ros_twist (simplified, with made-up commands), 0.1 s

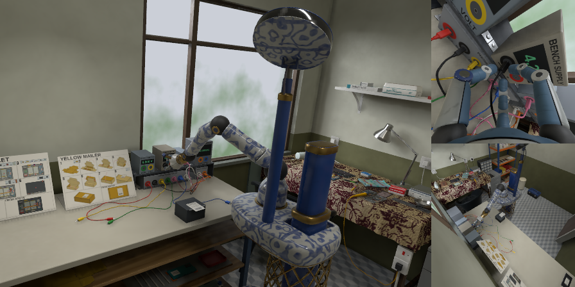R 745 180 150, 85 0 -52, 26 -87 43, 24, tips 0 -21 147, 17 10 146, -18 10 146. Base. Camera -878 1141 818, 75 -61 -26, -61 -79 9

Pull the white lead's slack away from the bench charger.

twist: {linear: {x: -0.059, y: 0.000, z: 0.037}, angular: {x: 0.00, y: 0.00, z: 0.00}}
gripper: {position: 0.031}
thumb: {thumb_x: 0.000, thumb_y: 0.012, thumb_z: -0.006}
index: {index_x: 0.000, index_y: 0.000, index_z: 0.000}
middle: {middle_x: 0.000, middle_y: 0.000, middle_z: 0.000}
cmd_vel: {linear: {x: 0.000, y: 0.000}, angular: {z: 0.00}}
